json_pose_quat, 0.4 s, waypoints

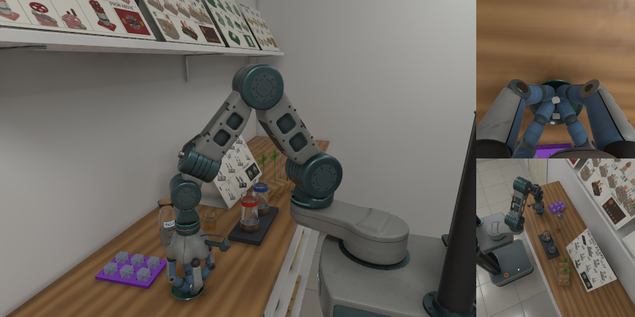R 484 135 22, 0 0 -100, 71 70 0, 12, tips 0 -15 157, 16 0 157, 0 16 157, -15 0 157. Base. Camera 148 696 564, 32 -90 -31, -94 -33 -2
{"arm": {"position": [0.484, 0.135, 0.022], "rotation": [0.001, -0.384, -0.923, -0.001], "gripper": 0.012, "thumb": [0.000, -0.015, 0.157], "index": [0.016, 0.000, 0.157], "middle": [0.000, 0.016, 0.157], "ring": [-0.015, 0.000, 0.157]}, "base": [0.000, 0.000, 0.000]}

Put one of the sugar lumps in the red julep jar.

{"arm": {"position": [0.482, 0.126, 0.064], "gripper": 0.000, "thumb": [0.000, -0.011, 0.155], "index": [0.009, 0.000, 0.154], "middle": [0.000, 0.008, 0.154], "ring": [-0.008, 0.000, 0.154]}}
